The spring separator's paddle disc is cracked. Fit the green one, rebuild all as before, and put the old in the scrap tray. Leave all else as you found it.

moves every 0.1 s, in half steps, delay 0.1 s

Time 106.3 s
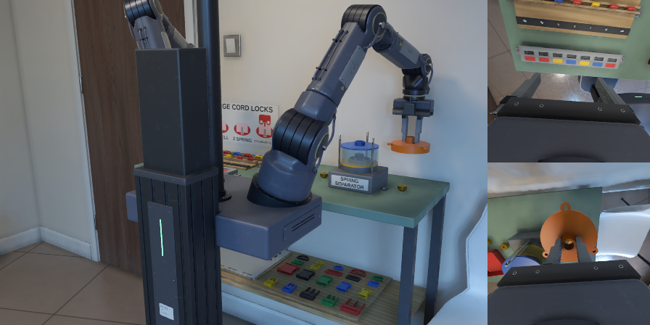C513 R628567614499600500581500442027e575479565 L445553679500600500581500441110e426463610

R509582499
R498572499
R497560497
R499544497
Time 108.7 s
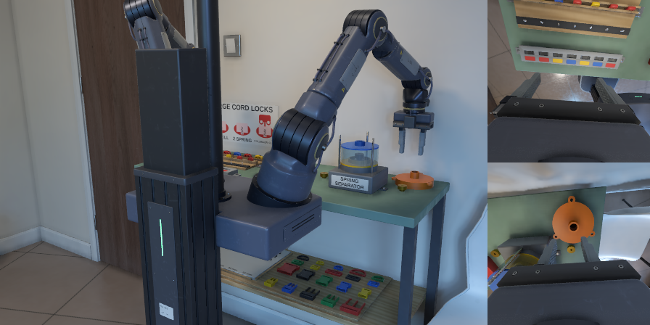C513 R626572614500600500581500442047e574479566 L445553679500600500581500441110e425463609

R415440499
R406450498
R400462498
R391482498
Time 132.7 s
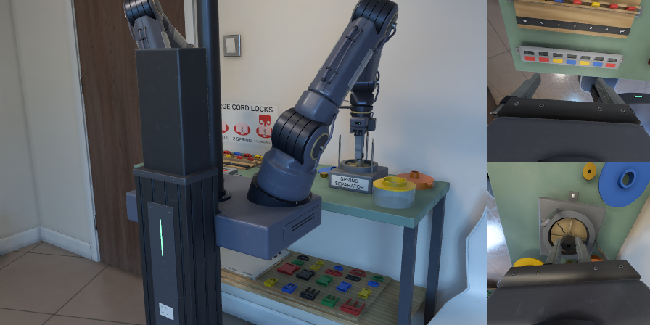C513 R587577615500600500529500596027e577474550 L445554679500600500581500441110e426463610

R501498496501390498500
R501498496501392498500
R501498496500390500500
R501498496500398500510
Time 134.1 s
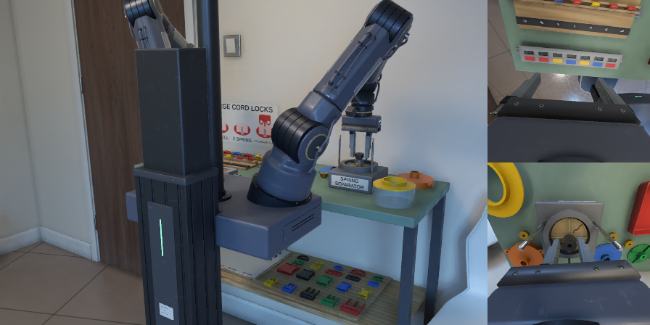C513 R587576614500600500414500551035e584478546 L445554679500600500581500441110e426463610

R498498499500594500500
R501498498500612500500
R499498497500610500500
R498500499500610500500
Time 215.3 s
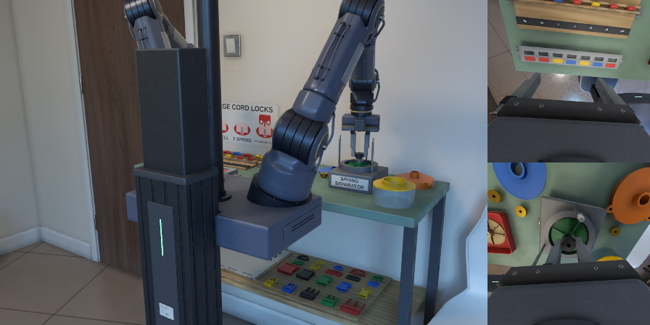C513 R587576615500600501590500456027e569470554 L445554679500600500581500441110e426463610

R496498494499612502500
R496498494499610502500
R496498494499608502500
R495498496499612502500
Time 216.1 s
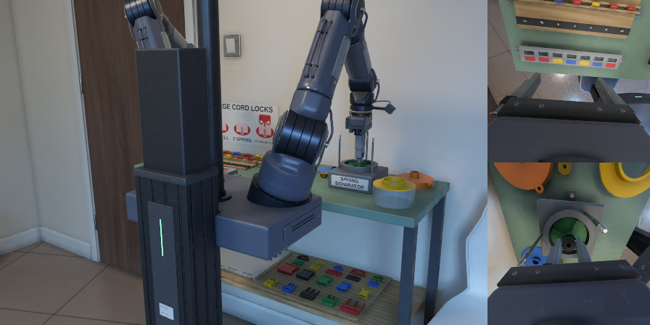C513 R588576614501600500447501415027e558468560 L445553679500600500581500441110e426463610

R496500499499610502510
R496500499499610502508
R496498499500594500500
R496498499500518500500
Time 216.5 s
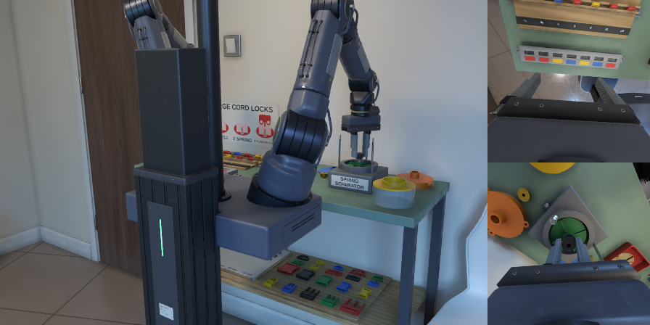C513 R587576614500600500402500482027e553467564 L445554679500600500581500441110e426463610

R498498499500434500500
R501500496500396500500
R501500496500388500500
R499498497500388500500
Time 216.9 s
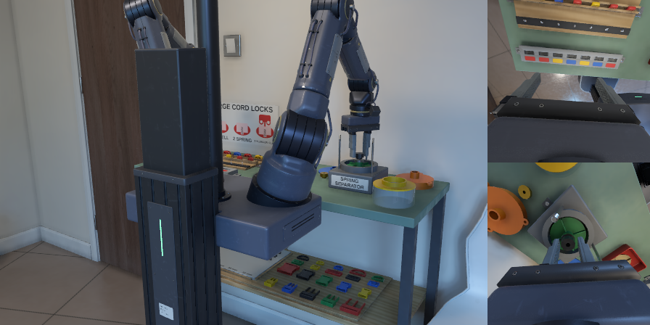C513 R587576614500600500409500458035e554467563 L445554679500600500581500441110e426463610

R499498497500388500500
R501500498500390500500
R501498498500390500500
R501498498500388500500
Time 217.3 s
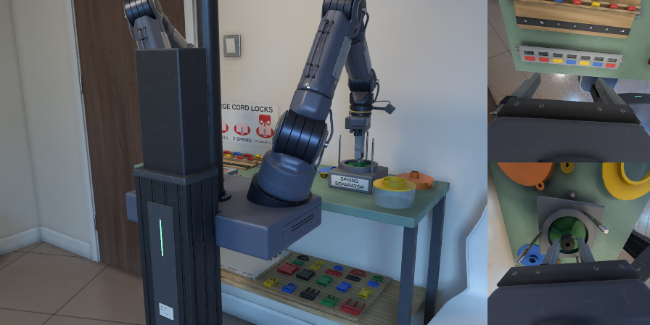C513 R587576614500600500481500402035e562468558 L445554679500600500581500441110e426463610

R498500499500390500500
R498500499500390500500
R499498497500392500500
R501498498502388501500
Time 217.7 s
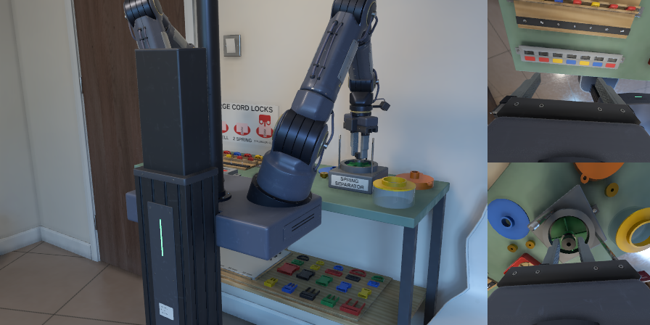C513 R587576614500600500551500414035e566469556 L445554679500600500581500441110e426463610

R501498498502390501500
R501498498501390498500
R499500497501392498500
R499500497500390500500
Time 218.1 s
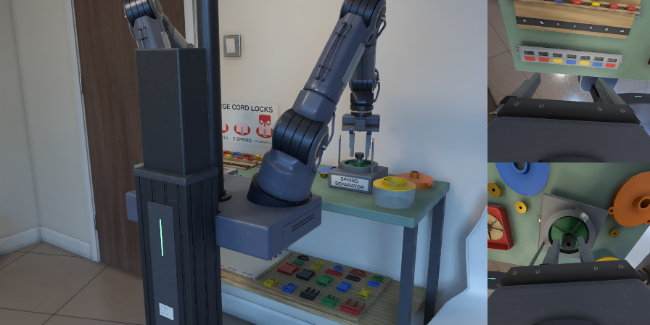C513 R587576614500600501600500491035e572471552 L445554679500600500581500441110e426463610

R499500497500388500500
R499500497500390500500
R499498497500390500500
R500498500501392498500
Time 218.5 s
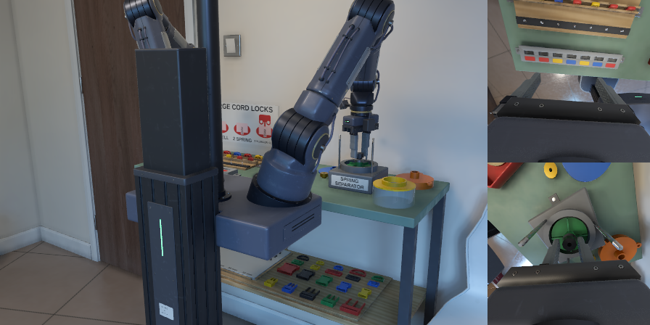C513 R587576614500600500579500561035e575473550 L445554679500600500581500441110e426463610

R501498498501388498500
R499500497500388500500
R499500497500388500488
R501498498500388500500
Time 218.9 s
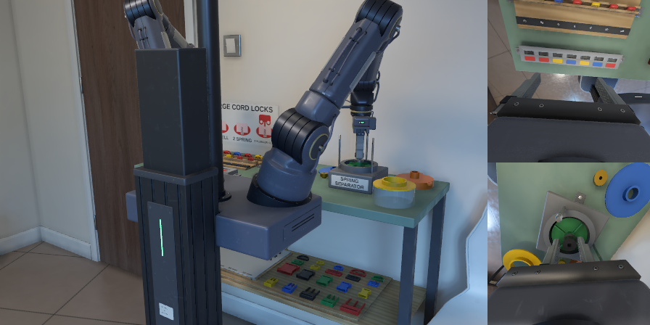C513 R587576614500600500509500600035e579475548 L445554679500600500581500441110e426463610

R501498498500398500500
R498500499500438500500
R499500497500478500500
hold
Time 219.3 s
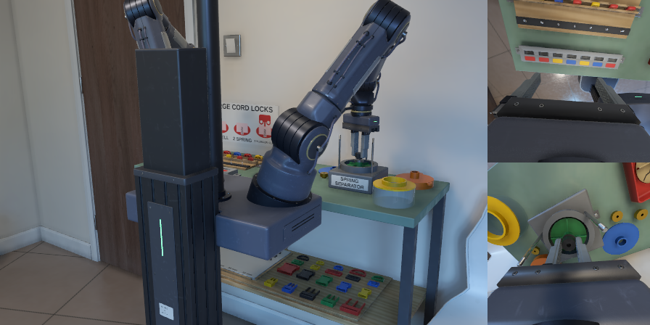C513 R587576614500600500443500582027e583478547 L445554679500600500581500441110e426463610

R499500497500500500493
R499500497500502500504
hold
hold
R499500497500546500500
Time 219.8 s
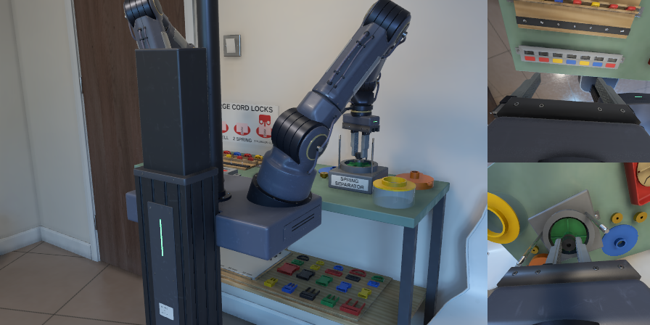C513 R587576614500600500442500582027e583478547 L445554679500600500581500441110e426463610

R499500497500592500500
R499500497500610500500
R500500496500612500500
R500500496500610500500
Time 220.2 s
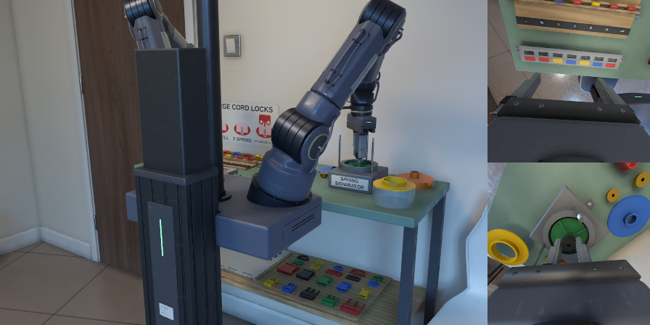C513 R587576615500600500493500600027e580476548 L445554679500600500581500441110e426463610

R500500496500608500500
R500500496500612500500
R500500496500610500500
R500500496500610500500
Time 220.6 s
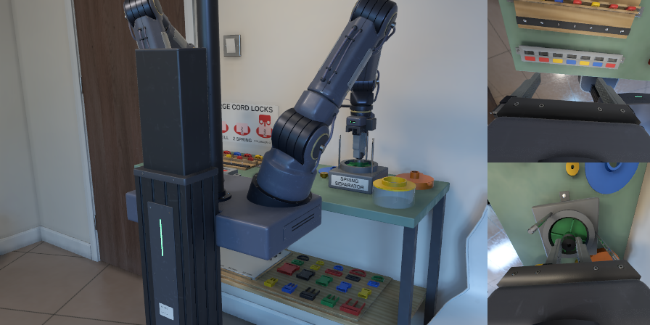C513 R587576615500600500570500572027e575473550 L445554679500600500581500441110e426463610

R498500495500612500500
R498500495500610500500
R498500495499612502500
R498500495499610502500
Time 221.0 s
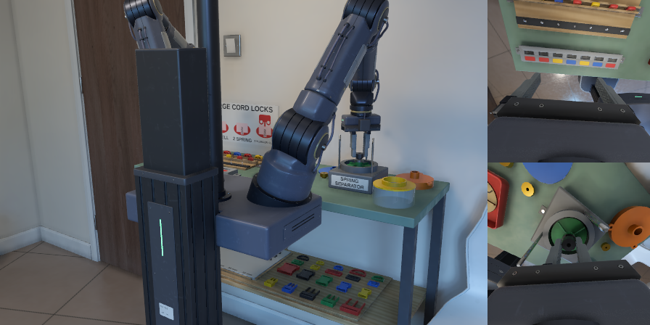C513 R587576615500600501600500497027e571471553 L445554679500600500581500441110e426463610

R498500495499612502500
R498500495499610502500
R498500495499610502500
R498500495499612502500
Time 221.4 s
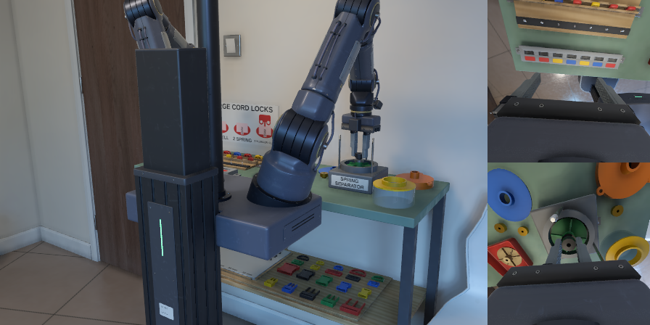C513 R587576615501600501565500424027e566469555 L445554679500600500581500441110e426463610

R497500497499610502500
R497500497499610502500e484496513
R497500497499610502500
R497500497499610502500
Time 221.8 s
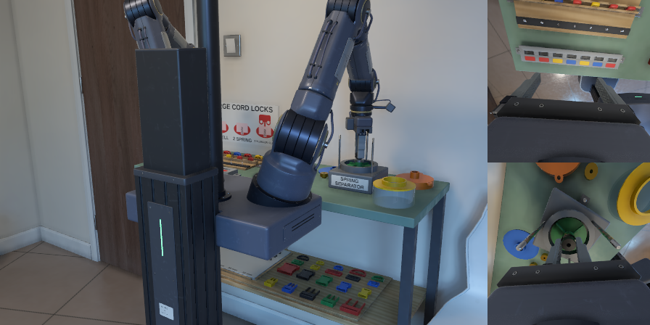C513 R588576615500600500486500401027e562468559 L445554679500600500581500441110e426463610

R497500497500610500500
R497500497500610500500
R497500497500610500510
R497500497500612500508
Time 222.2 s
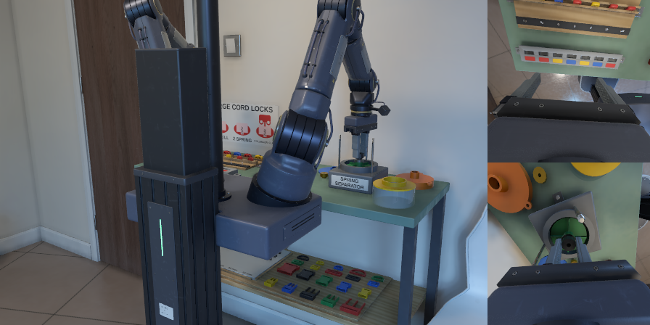C513 R587576614500600500417500444027e556467562 L445554679500600500581500441110e426463610

R497500497500596500500
R497500497500518500500
R501500498500434500500
R501498498500396500500
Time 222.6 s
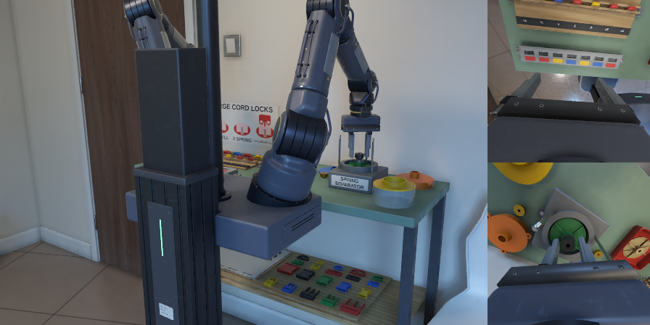C513 R587576614500600500400500495036e552467565 L445554679500600500581500441110e426463610

R501498498500390500500
R499498497500388500500
R501498498500390500500
R501500498500390500500
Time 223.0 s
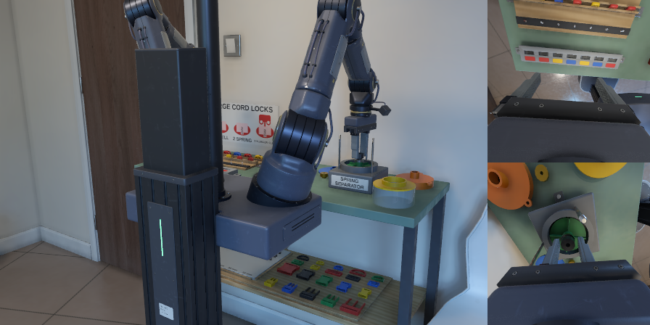C513 R587576614500600500435500424035e558468561 L445554679500600500581500441110e426463610

R500500500502390501500
R498498499502392501500
R499498497500392500500
R499500497500390500500
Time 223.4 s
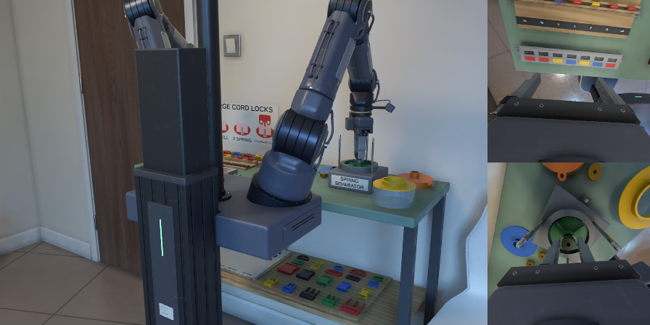C513 R587576614500600500523500403035e565469557 L445554679500600500581500441110e426463610

R501500498500390500500
R501498498501390498500
R499498497501392498500
R499498497500392500500
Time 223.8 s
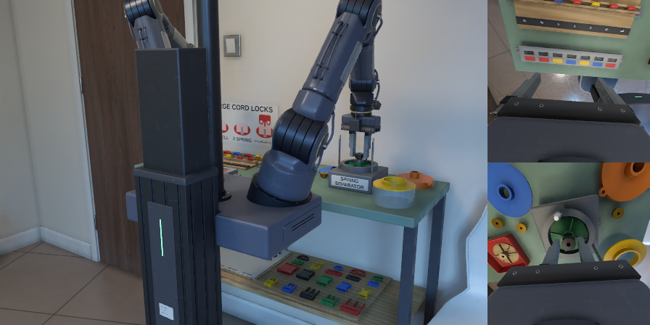C513 R587576614500600500583500444035e569470554 L445554679500600500581500441110e426463610

R501500498500392500500
R501500498500388500500
R499500497500390500500
R499498497500392500500
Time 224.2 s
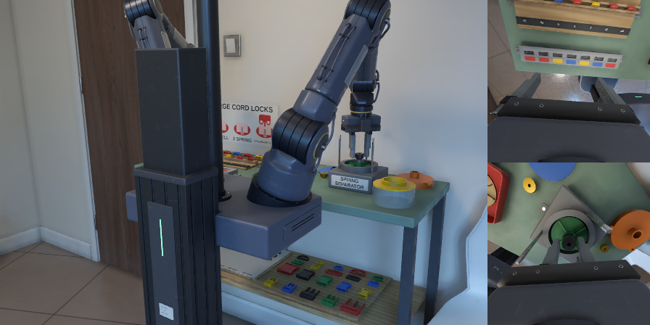C513 R587576614500600500594500533035e574472551 L445554679500600500581500441110e426463610

R499498497500390500500
R498498499501390498500
R500500500501390498485
R501500498500390500500
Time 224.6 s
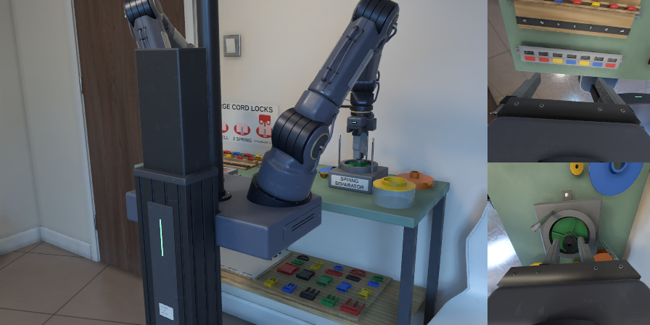C513 R587576614500600500548500588035e577474549 L445554679500600500581500441110e426463610

R499498497500396500500
R499498497500436500500
hold
R500500496500498500500
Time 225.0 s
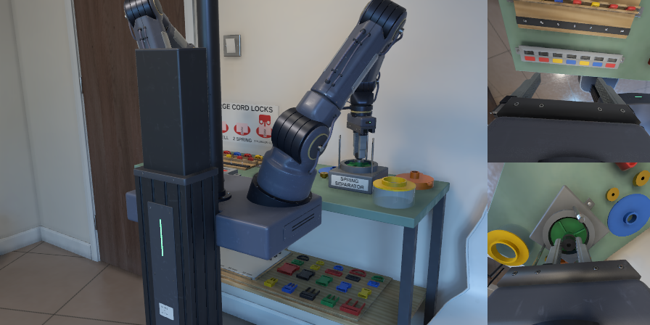C513 R587576615500600500481500598027e581476548 L445554679500600500581500441110e426463610

hold
hold
R499500497500502500490
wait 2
R500500496500546500500
R500500496500594500500
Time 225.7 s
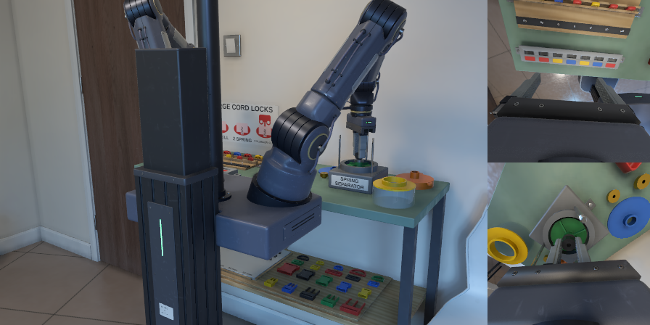C513 R587576615500600500484500599026e581476548 L445554679500600500581500441110e426463610

R500500496500612500500
R500500496500612500500
R500500496500612500500
R500500496500612500500
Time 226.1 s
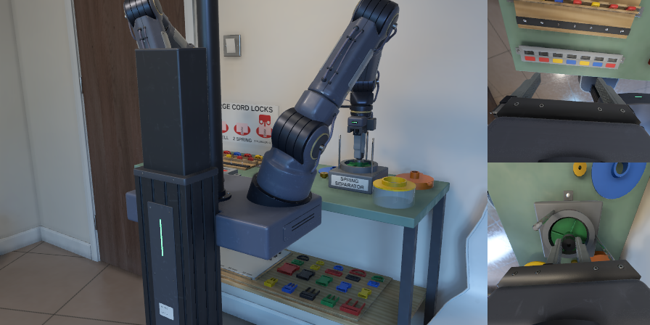C513 R587576615500600500560500580026e577474550 L445554679500600500581500441110e426463610

R500500496500614500500
R498500495500612500500
R498500495500614500500
R498500495500612500500
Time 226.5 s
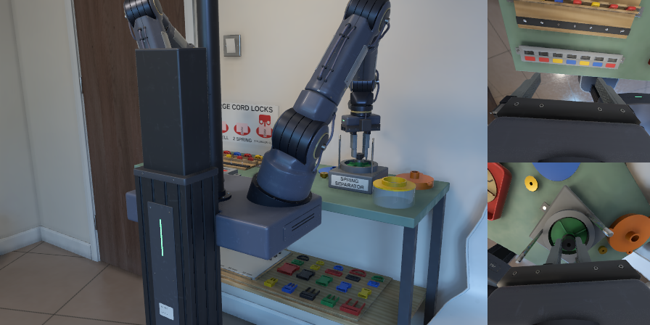C513 R587576615500600500600500507026e573472552 L445554679500600500581500441110e426463610

R498500495500610500500
R498500495500614500500
R498500495502612501500
R498500495502610501500
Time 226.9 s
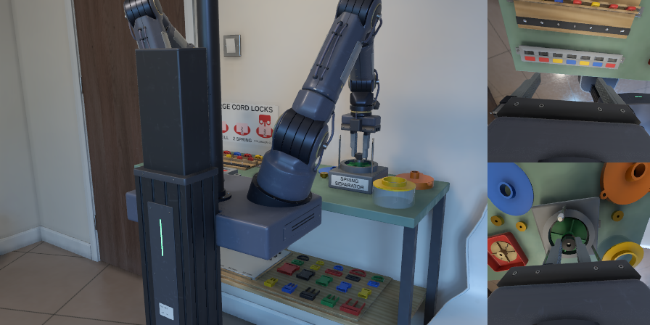C513 R587576615500600500573500431026e568470555 L445554679500600500581500441110e426463610

R498500495499614502500
R497500497499614502500
R497500497501612503500
R497500497501614503500e482496512
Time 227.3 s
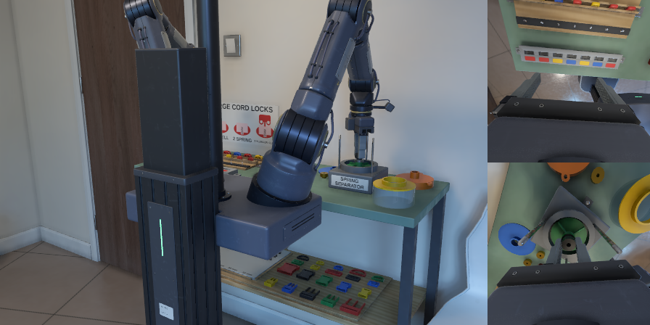C513 R587576615500600500486500401026e562468559 L445554679500600500581500441110e426463610

R497500497500612500500
R497500497500612500500
R497500497500612500500
R497500497500608500500
